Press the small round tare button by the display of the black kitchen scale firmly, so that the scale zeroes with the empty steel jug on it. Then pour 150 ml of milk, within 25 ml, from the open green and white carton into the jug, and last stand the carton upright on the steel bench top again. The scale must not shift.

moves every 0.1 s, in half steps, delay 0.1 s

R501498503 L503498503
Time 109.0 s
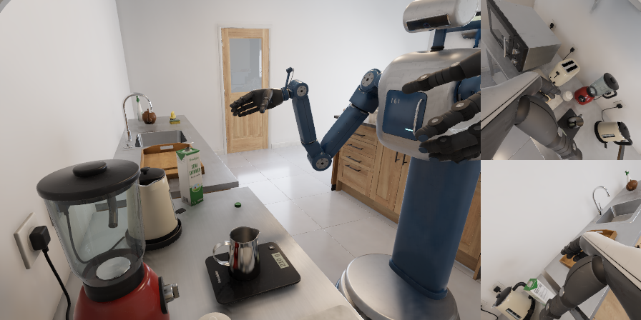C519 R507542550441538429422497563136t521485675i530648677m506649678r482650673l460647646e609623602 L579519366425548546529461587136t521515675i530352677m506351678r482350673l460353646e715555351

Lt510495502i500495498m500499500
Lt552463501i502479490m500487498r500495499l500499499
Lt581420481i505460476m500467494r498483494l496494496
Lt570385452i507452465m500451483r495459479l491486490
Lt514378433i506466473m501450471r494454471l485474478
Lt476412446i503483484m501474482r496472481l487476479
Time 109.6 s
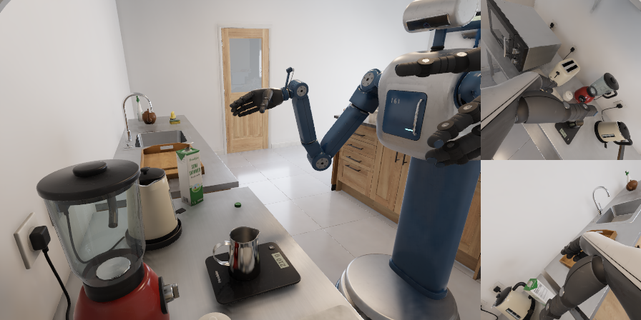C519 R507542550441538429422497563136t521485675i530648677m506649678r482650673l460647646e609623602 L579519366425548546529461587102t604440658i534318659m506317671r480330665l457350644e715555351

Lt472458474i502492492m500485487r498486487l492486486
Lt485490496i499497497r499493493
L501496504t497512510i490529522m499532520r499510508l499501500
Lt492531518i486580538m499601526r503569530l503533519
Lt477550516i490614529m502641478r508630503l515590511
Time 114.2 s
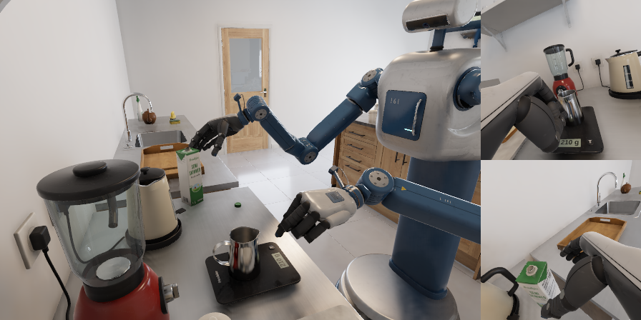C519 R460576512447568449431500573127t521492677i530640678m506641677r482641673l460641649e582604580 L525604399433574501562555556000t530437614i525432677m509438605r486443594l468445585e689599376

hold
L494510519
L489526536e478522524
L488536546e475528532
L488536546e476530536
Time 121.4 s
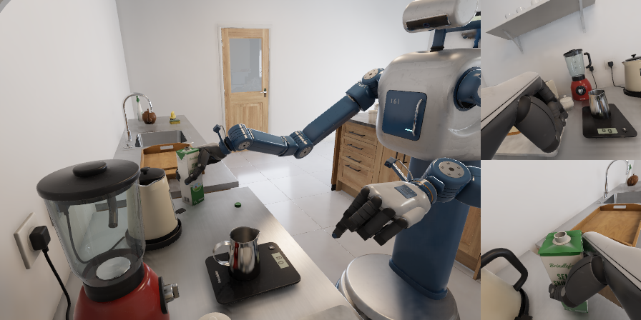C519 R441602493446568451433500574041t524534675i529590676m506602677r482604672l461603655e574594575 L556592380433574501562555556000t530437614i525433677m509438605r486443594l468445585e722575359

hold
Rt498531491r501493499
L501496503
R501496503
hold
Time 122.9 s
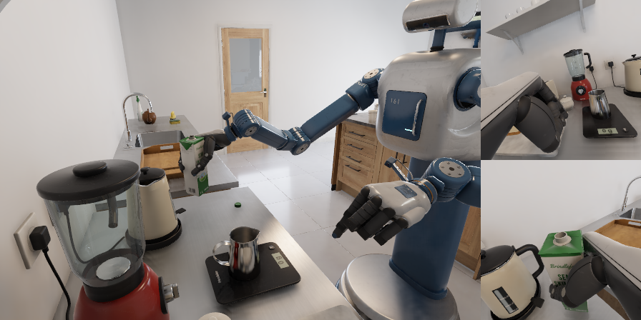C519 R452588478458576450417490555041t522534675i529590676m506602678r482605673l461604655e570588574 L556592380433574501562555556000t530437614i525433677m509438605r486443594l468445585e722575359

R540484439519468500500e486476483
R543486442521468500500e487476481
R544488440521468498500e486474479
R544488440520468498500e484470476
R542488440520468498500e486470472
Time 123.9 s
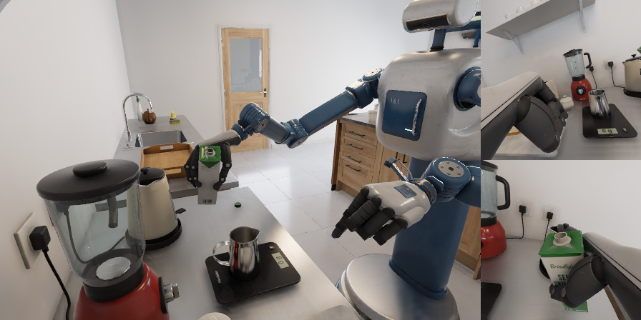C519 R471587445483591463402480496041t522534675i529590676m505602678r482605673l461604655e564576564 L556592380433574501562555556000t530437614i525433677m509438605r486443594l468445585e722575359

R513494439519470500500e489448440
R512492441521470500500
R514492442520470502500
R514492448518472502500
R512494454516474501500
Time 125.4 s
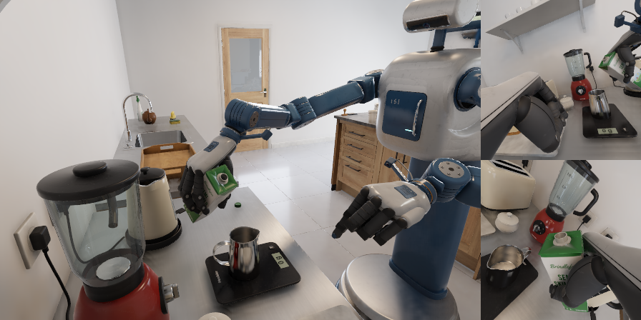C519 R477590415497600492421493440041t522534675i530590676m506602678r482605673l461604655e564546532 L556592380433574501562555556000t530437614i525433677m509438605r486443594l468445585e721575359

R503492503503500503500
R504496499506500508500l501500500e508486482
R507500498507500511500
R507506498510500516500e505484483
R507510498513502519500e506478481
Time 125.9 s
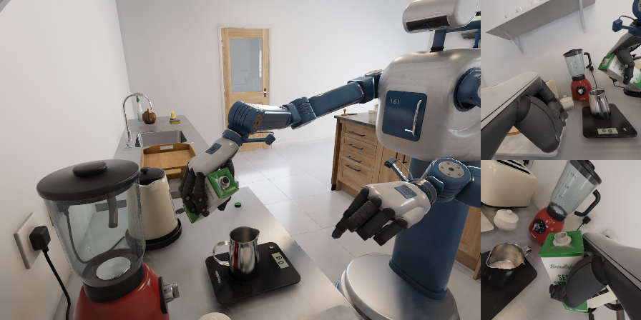C519 R477592414492600495421490439041t522534675i530590676m506602678r483605673l462605655e564546532 L556592380433574501562555556000t530437614i525433677m509438605r486443594l468445585e722575359

R508512496516502522500e510476476
R510512495519500521500e515476467
R511510493523500522500e520472456
R509504497524500522500e524476449
R509498499523500520500e529486448
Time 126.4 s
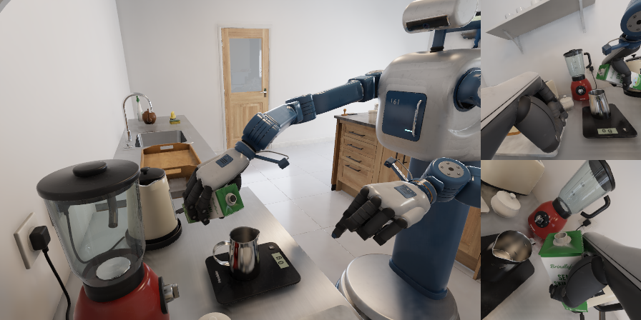C519 R478598413473596511423485438041t522534675i530590676m506602678r483605673l462605655e564541529 L556592380433574501562555556000t530437614i525433677m509438605r486443594l468445585e721576359

R506492500523500520500e531490449
R505490504521500519500e529492455
R505488504520500517500t502534490i499488497m500485497r500495499l499500500e528492456
R502484507519500514500e528492458
R502486507517500514500e527498462
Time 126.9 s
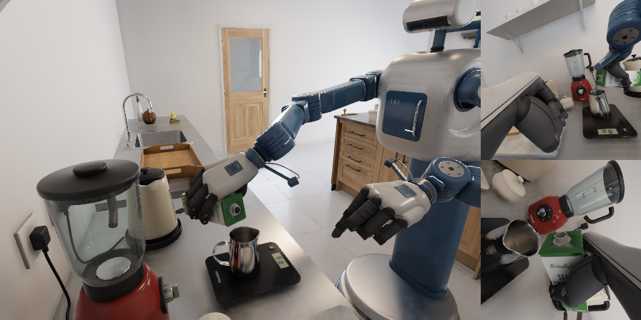C519 R477598414459587528425485435040t524534675i529589676m506602678r482605673l461605655e568538521 L556592380433574501562555556000t530437614i525433677m509438605r486443594l468445585e721576359

R500482506513500512500e525500466
R505484506512500510500t501535490r500495499l500499500 L503496505
R505488506510500507500
R502488507508500507500
R502488507506500506500m501485496r500495499l500498500
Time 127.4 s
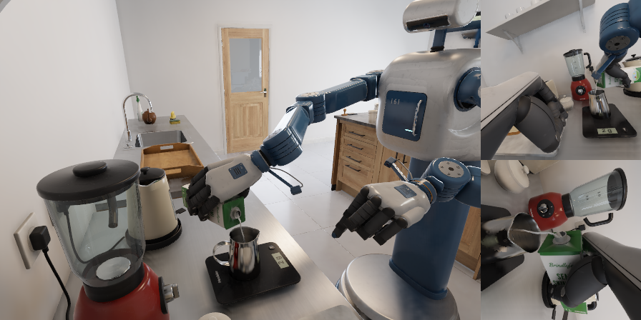C519 R476596415451579537426485434040t525534675i529589676m505601678r482603673l461604655e571538517 L556592380433574501562555556000t530437614i525433677m509438605r486443594l468445585e721576359

R505488506505500504500
R505490504
Rl500498500
hold
R505490504
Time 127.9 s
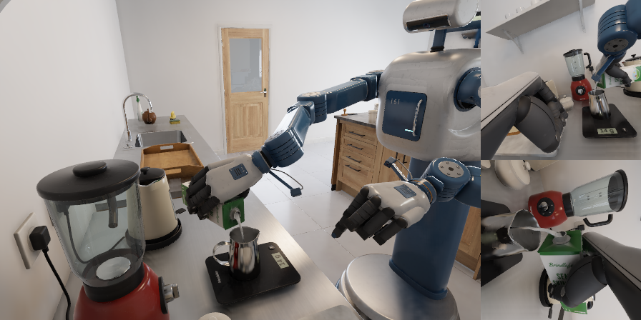C519 R476595415449577539427485434040t526534675i529589676m506601678r482603673l461602655e572537515 L556592380433574501562555556000t530437614i525433677m509438605r486443594l468445585e721576359

Rl501498499
hold
hold
hold
R505492504498498499500
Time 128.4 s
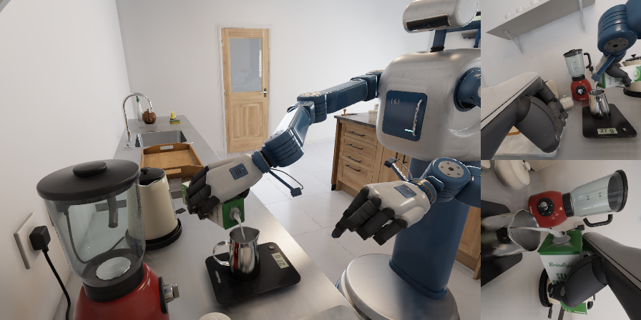C519 R476595415449577539427485434040t526534675i529589676m506601678r482603673l461601655e572537516 L556592380433574501562555556000t530437614i525433677m509438605r486443594l468445585e721576359

R506490506
hold
R503490505501500498500
R503492503
hold
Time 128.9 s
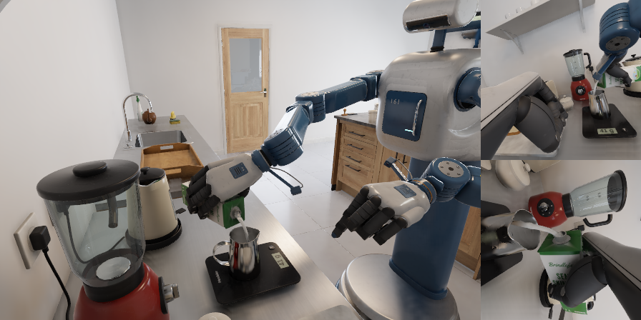C519 R476595415450578538427486433040t526534675i529589676m506601678r482603673l461601655e571537517 L556592380433574501562555556000t530437614i525433677m509438605r486443594l468445585e721576359

hold
hold
R506490506
hold
hold
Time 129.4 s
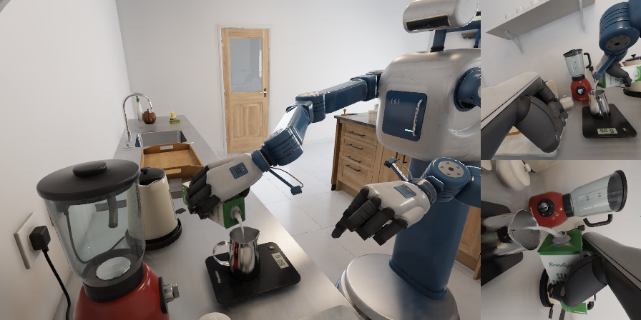C519 R476595415450578538427486433040t526534675i529589676m506601678r482603673l461601655e571537517 L556592380433574501562555556000t530437614i525433677m509438605r486443594l468445585e721576359

hold
hold
hold
hold
hold
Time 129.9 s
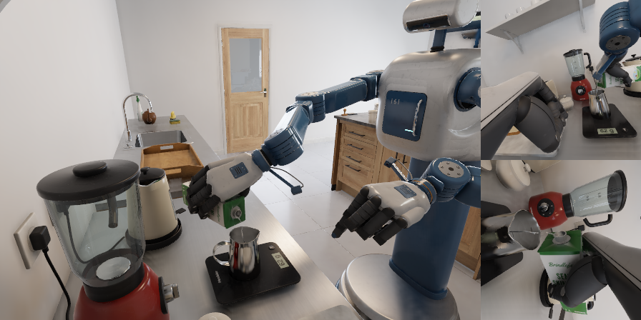C519 R476595415450578538427486433040t526534675i529589676m506601678r482603673l461601655e571537517 L556592380433574501562555556000t530437614i525433677m509438605r486443594l468445585e721576359

hold
R503492503501500503500
hold
R503490503503500503500
R503488505503502503500
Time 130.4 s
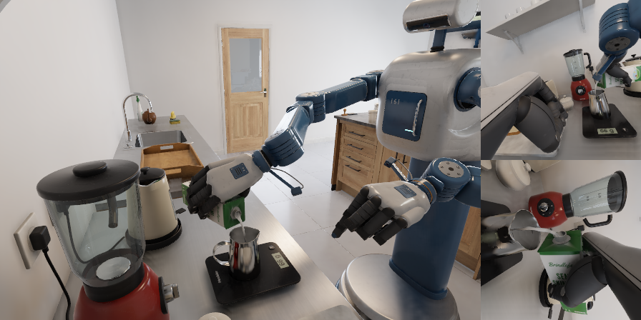C519 R476595415449577538427485433040t526534675i529589676m506601678r482603673l461601655e571538517 L556592380433574501562555556000t530437614i525433677m509438605r486443594l468445585e721576359

R503488505503500503500
R505490504503500503500
R505490504
hold
hold
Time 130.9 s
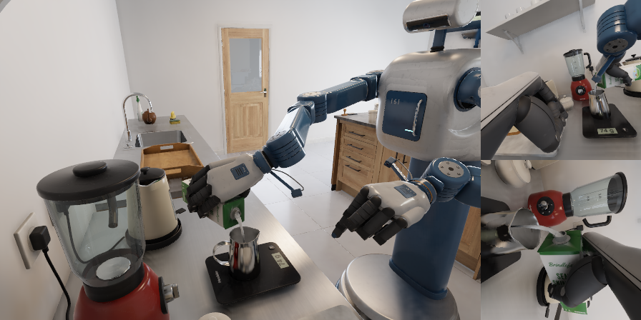C519 R476594416447575541427485433040t526534675i529589676m506601678r482603673l461601655e572537515 L556592380433574501562555556000t530437614i525433677m509438605r486443594l468445585e721576359

hold
hold
hold
hold
R505492504502500501500
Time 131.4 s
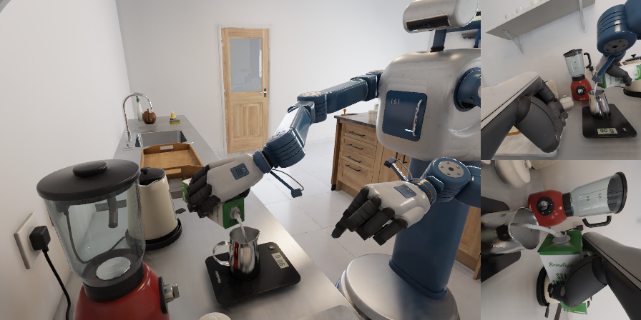C519 R476594416447575541427485433040t526534675i529589676m506601678r482603673l461601655e572537515 L556592380433574501562555556000t530437614i525433677m509438605r486443594l468445585e721576359

R505490504
R505488504503498503500
hold
R503490505502500501500
R503490503502500501500
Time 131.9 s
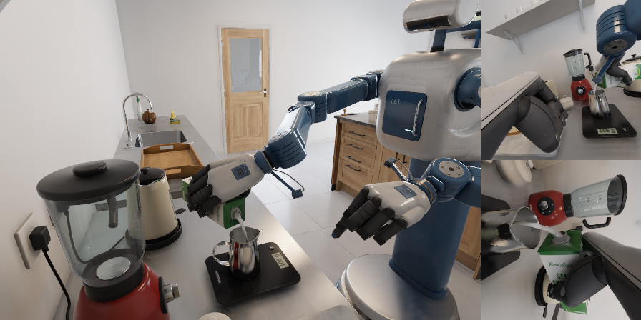C519 R476593416446573542428486432040t526534675i529589676m506601678r482603673l461601655e572537515 L556592380433574501562555556000t530437614i525433677m509438605r486443594l468445585e721576359

hold
hold
hold
hold
R505492506
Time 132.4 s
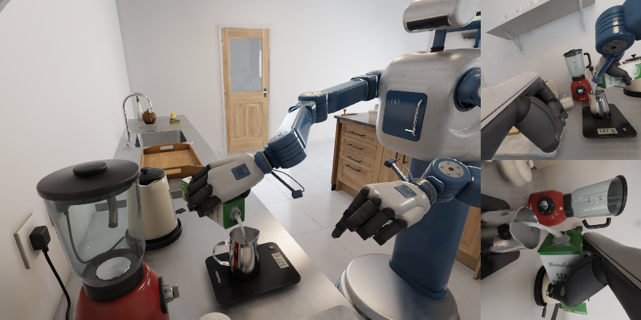C519 R476593415446572542428486432040t526534675i529589676m506601678r482603673l461601655e573537515 L556592380433574501562555556000t530437614i525433677m509438605r486443594l468445585e721576359

hold
hold
hold
R505492504498502499500
R508500502488502490500
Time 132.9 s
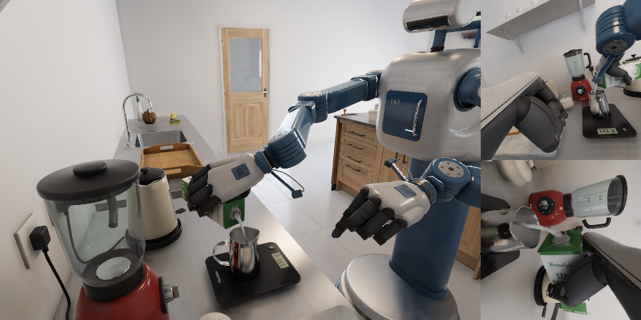C519 R476593416446572542428486432040t526534675i529589676m506601678r482603673l461601655e572537515 L556592380433574501562555556000t530437614i525433677m509438605r486443594l468445585e721576359

R509506499479500481500
R506508500472500476500
R506506502470500474500
R505500504470500474500e486504523
R505496506472500475500e486490525
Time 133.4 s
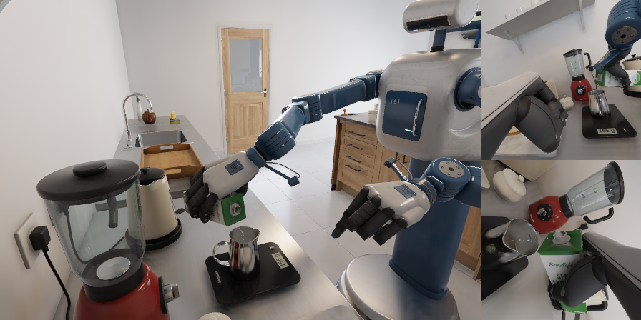C519 R477597414461589525425485436040t526534675i529589676m506601678r482603673l461601655e569539521 L556592380433574501562555556000t530437614i525433677m509438605r486443594l468445585e721576359

R502488507472500476500
R499480510472500476500e483492526
R496472513470500474500e483486528
R493464515472502475500e490498526
R497464518471506478500e489512528
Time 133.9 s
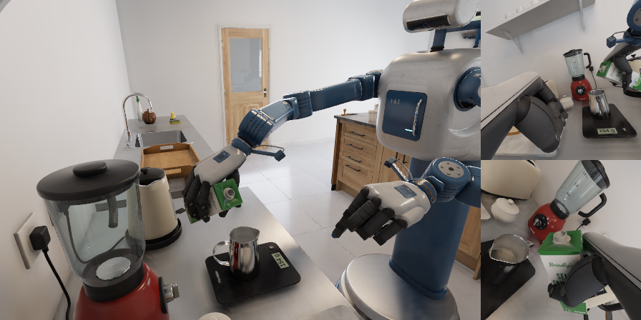C519 R477595414483599500422487440040t526534675i529589676m506601678r482603673l461601655e562537533 L556592380433574501562555556000t530437614i525433677m509438605r486443594l468445585e721575359

R501472517472512483500e490516531
R502476520473520487500e491518535
R509482518475524492500e492524531
R513484519477526493500e495526530
R513486519477526493500e497526529 L504496501500498500500
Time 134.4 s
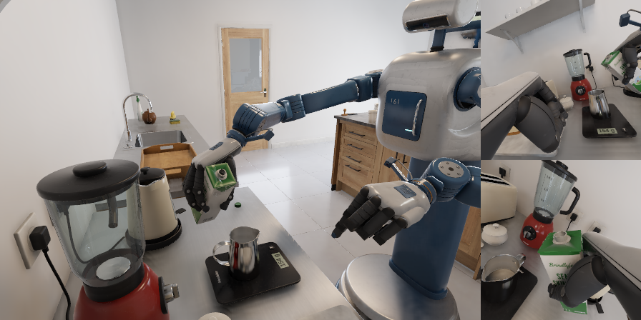C519 R478590416494597475411483457040t526534675i529589676m506601678r482603673l461601655e557543546 L556592380433574501562555556000t530437614i525433677m509438605r486443594l468445585e722575359

R512488523477526493500e498528527
R514490523477526493500e500530527 L501496503500500500500
R513490525477526493500e501532523
R512492527477524493500e503534524
R514494528477524493500e505536523 L503498503
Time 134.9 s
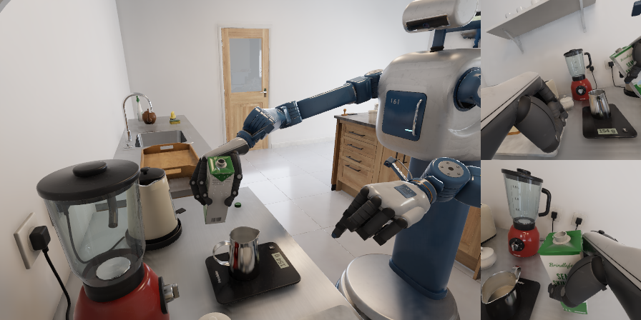C519 R481588421491588454403483485040t525534675i529589676m506601678r482603673l461601655e556552558 L555592380433574501562555557000t530437614i525433677m509438605r486443594l468445585e721576359

R516494530477526493500e507536523
R518496531478526491500e509538518
R516498530480524492500e512538516
R516500528481522494500e512536514
R516500528483522495500e513534512
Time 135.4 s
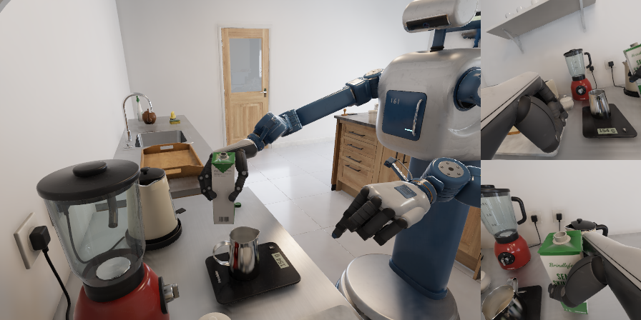C519 R484588428483575436402490514040t525534675i529589676m506601678r482603673l461601655e559566569 L556592380433574501562555557000t530437614i525433677m509438605r486443594l468445585e722575359

R514506528483518493500e512534508
R514514523485516493500e513532506
R512528516491512495500e515530500
R509536511496506499500e514526496
R506534506498502499500e510518495
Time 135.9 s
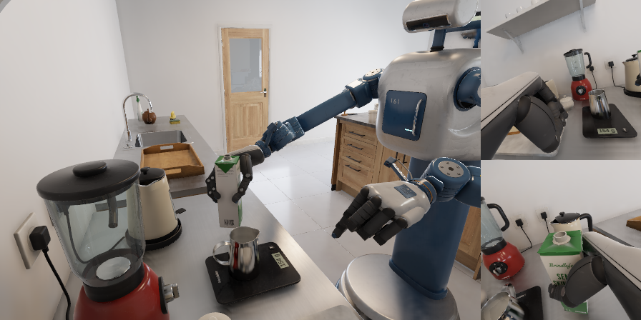C519 R486593432477568430404496528040t525534675i529589676m506601679r482603673l461601655e562574573 L556592380433574501562555557000t530437614i525433677m509438605r486443594l468445585e721576359

R503524505e506512494
R503508505e501504490
R503500505e499498489
Rt502535490r501495499l501498500e497494489
R503492505503500499500
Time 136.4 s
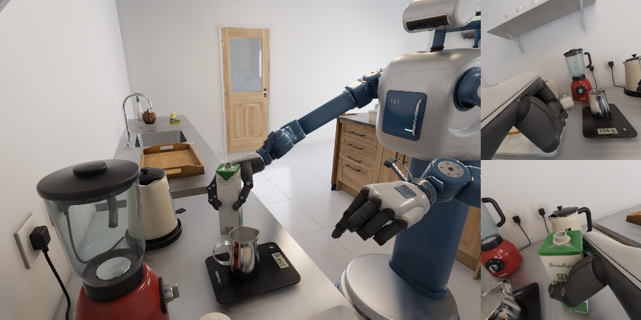C519 R486598433477567430404497529040t525534675i529589676m506601679r482603673l461601655e564578573 L556592380433574501562555557000t530437614i525433677m509438605r486443594l468445585e721576359

hold
hold
hold
hold
R501494503
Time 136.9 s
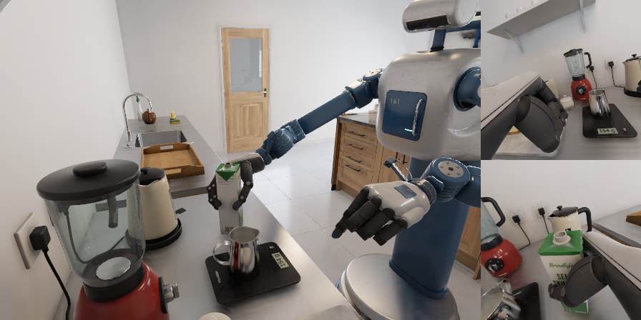C519 R486598433477568430404497529040t525534675i529589676m506601679r482603673l461601655e564578573 L556592380433574501562555557000t530437614i525433677m509438605r486443594l468445585e721576359

hold
hold
R503492503
hold
Rt503535490r500495499
